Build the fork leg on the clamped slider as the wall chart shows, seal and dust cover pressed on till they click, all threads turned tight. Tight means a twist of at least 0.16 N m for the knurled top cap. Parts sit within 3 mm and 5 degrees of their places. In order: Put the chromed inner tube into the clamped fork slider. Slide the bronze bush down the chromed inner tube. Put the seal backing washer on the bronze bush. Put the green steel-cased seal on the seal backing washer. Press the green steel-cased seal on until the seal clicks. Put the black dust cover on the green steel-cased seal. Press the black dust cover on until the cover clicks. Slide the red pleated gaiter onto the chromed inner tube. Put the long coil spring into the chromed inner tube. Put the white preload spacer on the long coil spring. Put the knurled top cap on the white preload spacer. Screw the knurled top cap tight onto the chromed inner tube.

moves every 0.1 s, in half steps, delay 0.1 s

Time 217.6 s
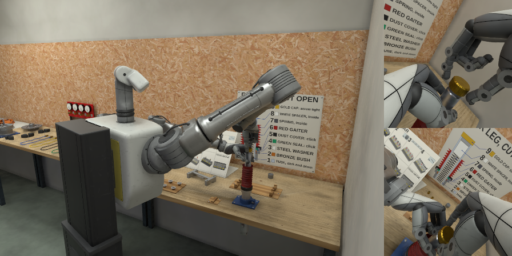C515 R569610569500600498535502593024t514523634i516578635m507547580r489543571e567520465 L571624566547541422414500449004t516465634i517438635m507453575r489456568e446593624

R500494502502440500500e512518501 L495496495500500500500t500492498m500500497r500500497
R500498500502438500500e543572492 Lt500495499i501505499m500500497r500499497
R497502497500430500500e558608489 Lt499497499i500504499m500500497r500499497
R497500495500424500500t500501500 Lt499498499m500500499
R497498497500412502500 Lt499497499r500499499
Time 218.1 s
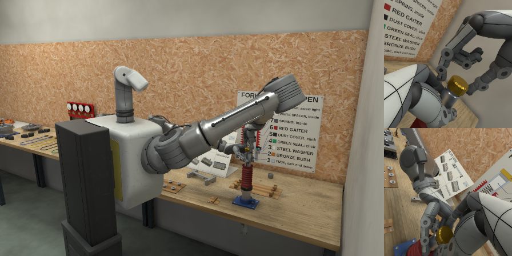C515 R569609570501600500475501597024t514522634i516578635m507547580r489543571e573530462 L571624566546541421414500449002t516464633i517438635m507452570r489455563e447593624

R494498499498398501500 Lt500496499
R492498498498390501500e509570591
R494498499498388501500e494552610
R494498499498390500500
R495500497498390500500e473536619
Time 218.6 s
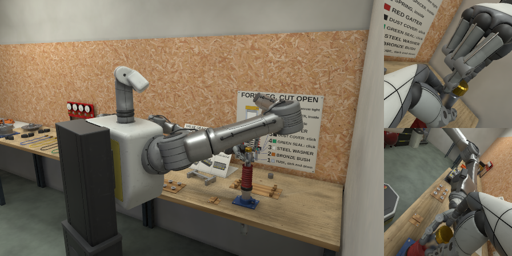C515 R569609569500600501408500540023t514523634i516578635m507547580r489543571e578549477 L571624566547541421414500449002t516464633i517438635m507452570r489454562e447592624

R497502497496390499500e459518618
R497500497497390497500
R497498497497390497500e454510596
R499498498497390495500e447474584
R499498498497390495500e439440572
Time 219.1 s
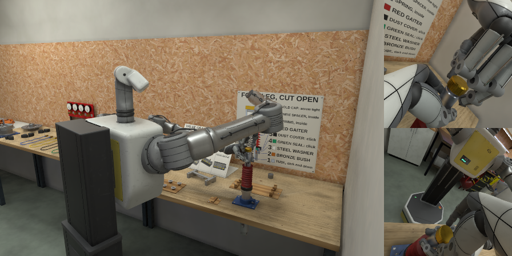C515 R569609569499600502417500444023t514523634i516578635m507547580r489543571e570554502 L571624566546541421414500449002t516464633i517438635m507452570r489454562e447592624

R499494498497390495500e446440551
R499494496497422495500
R501496496497464495500 Lt500496499i501504499
Lt499495499i501506499
Lt499497499i500505499
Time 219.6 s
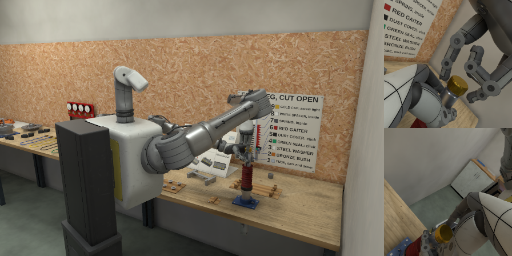C515 R569609569499600500478500402023t514523634i516578635m507547580r489543571e561543511 L571624566546541421414500449002t516463633i517438635m507452570r489454562e447593624

Lt499497499i500504499
Lt499496499
Rt500503500i500497500e493500511 Lt500496499
R500498498t501506500i500494500 Lt499496499
R500496500 Lt499496499
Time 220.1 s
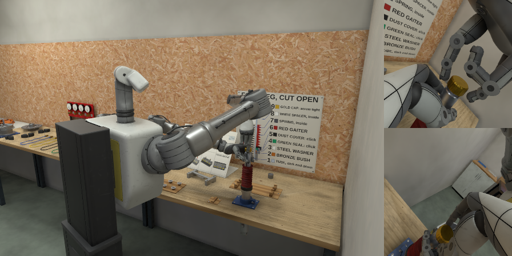C515 R569609569500600500479500402022t514524634i516578635m507547580r489543571e561543511 L571624566546541421414500449002t516464633i517438635m507452570r489454562e447592624

Rt501505500i500494500 Lt499497499
Rt500506499i501494499 Lt499498500i500502500m500500502r500500501
R499498498t501514496i502485496m500500497r500501497 Lt499497499i500503499
R499498498500514500500t502522493i504477493r500500497 Lt499496499i501505498
R499498498500554500500t502523493i504477492m500500496r500500497e499510506 Lt499496499
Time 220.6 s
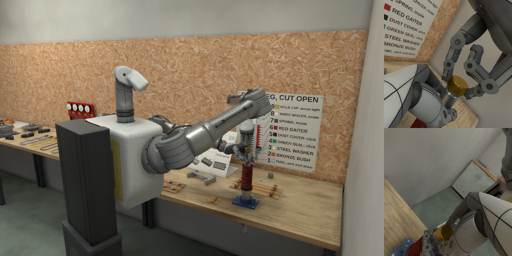C515 R569609569500600500478500402016t515529634i516573636m507547578r489544569e561543511 L571624566546541421414500449003t516464633i517437635m507452571r489454563e446592624

R499498498500590500500t502524493i504476492m500500497r500500497 Lt499497499
R499498498500606500500t502523493m500500497r500500497e513506481 Lt499496499m499500500
R499498498502610500500t502524493m500500497r500500497 Lt499496499i500504499r500500499
R499498498502612499500t502524492m500500497r500501497 Lt499496499
R499498498502610500500t502524492m500500497r500501497e551516418 Lt499496499
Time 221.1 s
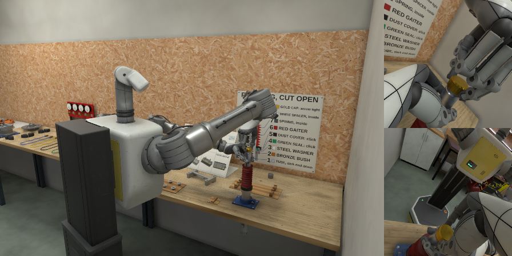C515 R569609569501600500412501452015t515529634i518572635m507547573r489544565e564543506 L571624566546541421414500449002t516464633i517438635m506452571r489454563e447592624

R499498498502610500500t503524492m500500497r500501497e557528401 Lt499496499
R499498498502612500500t503524493m500500497e551524391 Lt499496499
R496496499504612501500t503524493m500501497r500501498 Lt499496499
R496496499504610501500t503524493 Lt499496499m501500500
R496496501504610501500t503524493r500502499e495444419 Lt499495499i501505499
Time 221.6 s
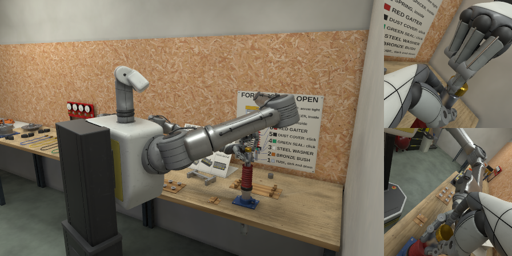C515 R569609569501600499413502549015t515529634i518572635m507548568r489545561e576544480 L571624566546541421414500449002t516464633i517439635m506452570r489454562e446593624

R496496501504606501500t503524493i502478493 Lt499494498i501506498m500500499r500500499
R496496501502594499500t504525493e464412471 Lt499494498i501507498m500500499r500499499
R496498501502582499500t504525493e443394505 Lt499494498m500500498r500499498
R495498503502568499500 Lt499494499
R496496501502546499500 Lt499494499
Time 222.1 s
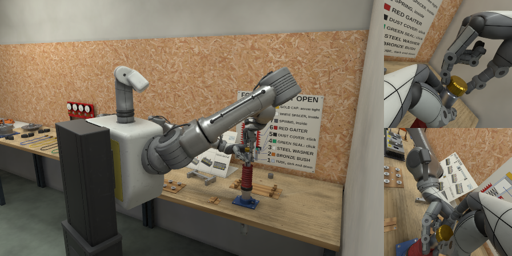C515 R570609570500600499481501598016t515528635i518571635m507548568r489547560e568522467 L571624566546541421414500449001t516463633i517439635m507451568r489453561e446593624

R496496499502528499500e447442541 Lt499494499
R500496500500522498500e453456540 Lt499494498
R502496500501522496500e468472529 Lt499494498
R496498501500522498500e499498506 Lt499494498
R490498498500520500500 Lt498496499i501508498
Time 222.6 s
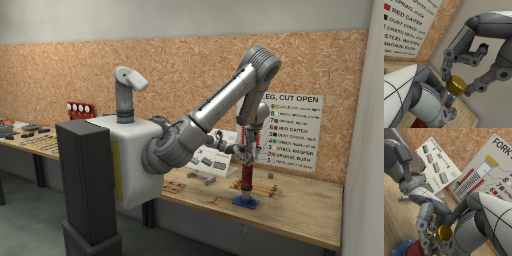C515 R570609570500600499507501600016t515528635i518571635m507548568r489547560e554506475 L571624566546541421414500449001t517462633i517438635m507451568r489453560e446593623

R497498497502520500500e547546468 Lt498496499
R498498500502522499500 Lt498498500i501505499
R498498501500522498500e531536483 Lt499497499m500500502r500500501
R496498501500532500500e531540489 Lt499495499i501506498
R496498501500564500500e538556497 Lt499494498i501507497m500500501
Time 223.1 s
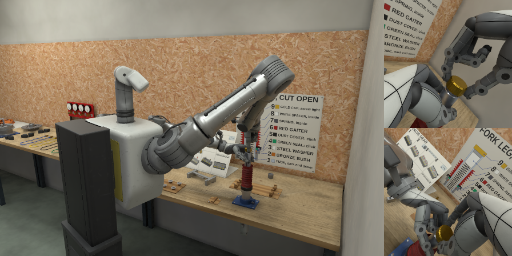C515 R570609570500600499527501596016t515528635i517571635m507548568r489547560e562514468 L571624566546541421414500449002t516463633i518438635m507451568r489453561e446593624

R498498500502594500500 Lt499494498i501508497
R498496500502608499500 Lt499494498r500500499
R496496501500610498500 Lt499495498i501506498
R495496503499610498500e455476608 Lt499495498
R498496501499610498500 Lt499495498
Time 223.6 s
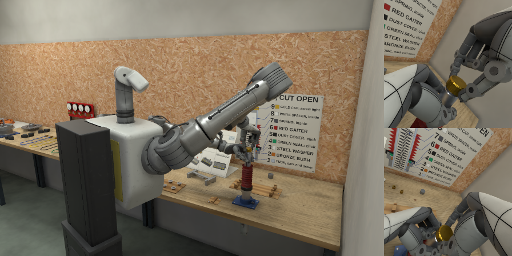C515 R570609569499600501591501541016t515527635i517571635m507548568r489547560e564519476 L571624566546541421414500449001t517462633i518439635m507451568r489453560e446593624

R498496500497610497500t506526492i502480493e444490612 Lt499495499m500501500
R498496500496610499500 Lt499496499
R496496499499610498500 Lt499496499i501507498
R497496497499610498500e453518593 Lt499496499
R497496497498610500500 Lt499495499
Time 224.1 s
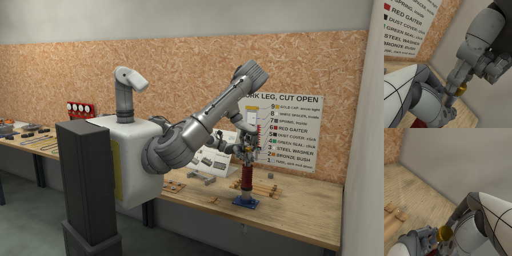C515 R570609569500600501583500445016t515527635i516571635m507548568r489547560e552517501 L571624566546541421414500449001t517462633i518439635m507451568r489453560e447593623

R496496499498610500500e468538574 Lt499495499
R497498497496610501500t506527492i503480494e445530581 Lt499495499
R497496497498598501500e415512588 Lt499496499
R496494501500558500500t506526492e433508562 Lt499495499
Lt499495498
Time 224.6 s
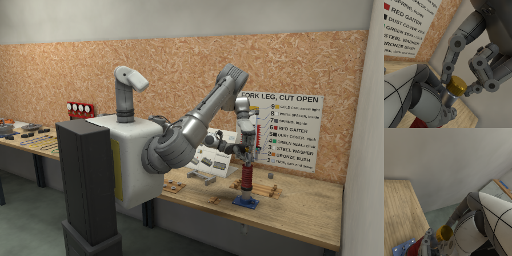C515 R569609569500600500505500400016t515528635i516572636m507548568r489547560e538521521 L571624566546541421414500449001t517462633i518439635m507451567r489453560e447593623

Lt499495498
Lt499495498
R499496498t504517496i502485496 Lt499495499
Rt501504499i501496499 Lt499495499
Rt500499500i500501500 Lt499495499
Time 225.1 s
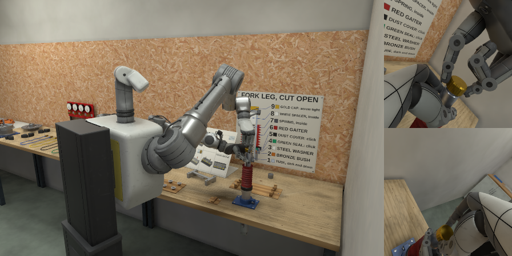C515 R569609569500600500502500400016t515528635i516572636m507548568r489547560e535521523 L571624566546541421414500449001t517462633i518439635m507452567r489453560e447593623

Lt499495499
Rt500499500 Lt499495499
Ri500501500 Lt499495498
Rt499497500i500503500 Lt499495498
Rt499495499i500505499m500499504r500498504 Lt499495498
Rt499497500i500503500m500498508r500497507 Lt499495499
Rt500499500m500498508r500497507 Lt499495499
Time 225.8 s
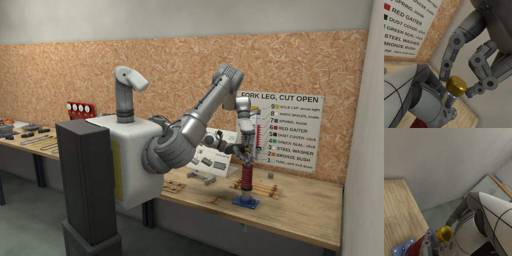C515 R569609569500600500502500400023t514524635i516577636m507548569r489547561e535521523 L571624566546541421414500449001t517462633i518439635m507452567r489453560e447592624

Rt500501500m500500507r500499506 Lt499495498
Rr500499504 Lt499495498
R499498498500486500500r500500503 Lt499495498
R499498498500446500500m500500502e513488481 Lt499495499
R499498498500410498500 Lt499495499
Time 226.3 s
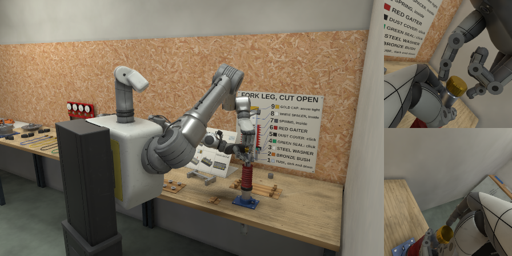C515 R570609569500600500506500400024t514523634i516579636m507547579r489543570e535520523 L571624566546541421414500449001t517462633i518440635m507452567r489453560e447592624

R499496498500394498500 Lt499494499
R499496498500390500500 Lt499495499i500505499
R498498500500390500500e530464435 Lt499495498i500506498
R498500500501390502500e566488415 Lt499495498
R498498500501390502500e591510398 Lt499495498i501508497
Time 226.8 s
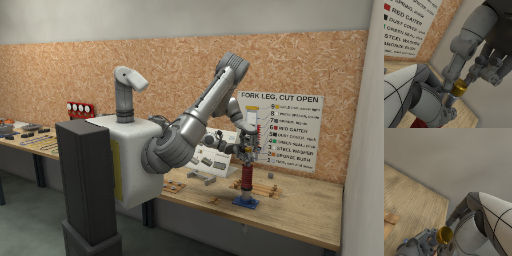C515 R570609569501600499583499444024t514523634i516579636m507546580r489544571e538509510 L571624566546541421414500449001t516462633i517439635m507452567r489453560e447593623

R499500498502390500500e601532389 Lt499495499i501507498
R499498498502390500500 Lt499495499
R498498500502390500500 Lt499495499i501505499
R496498499501390502500 Lt499497499i501503499m500500501
R497500497501390502500e563556400 Lt499497499i501504499m500500502r500500501
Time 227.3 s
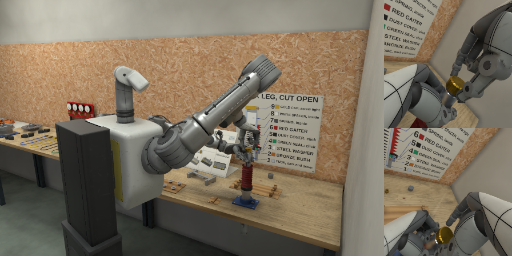C515 R570609570501600498591500541024t514523634i516579636m507546580r489544571e559514482 L571624566546541421414500449001t516463633i518439635m507452567r489453560e447592624

R499498498503390503500 Lt498497499
R500500498503396503500 Lt499497499r500501502
R498498500501414502500e496490485 Lt499497499m500500502
R498496501502432500500e490486506 Lt499497499
R500494502502440500500e512522501 Lt499497499
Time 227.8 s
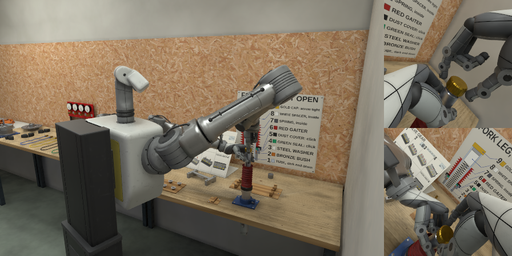C515 R569609569500600498521501598024t514523634i516579636m507546580r489544571e567520465 L571624566546541421414500449002t516463633i518439635m507452568r489454562e446593624

R500498500502436500500e544576488 Lt499497499
R497500497500428500500e558608491 Lt499496499i500506498
R497500495498422501500 Lt499496499r500500499
R495498497498410501500 Lt499497499i500504498
R492498500500398502500 Lt499496499r501500500
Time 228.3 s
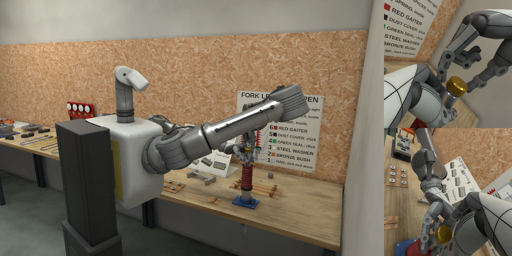C515 R570609570501600499460501592024t514523634i516579636m507546580r489544571e575536463 L571624566546541421414500449002t516463633i517439635m507452569r489454562e446592624

R494498501500390502500e506568592 Lt499496499i501504499r500500501
R496500499498388501500 Lt499496499
R496498499498390500500e481544619 Lt499497499
R497500497496390499500 Lt499497499i500504499
R497500497496390499500e457516617 Lt499496499
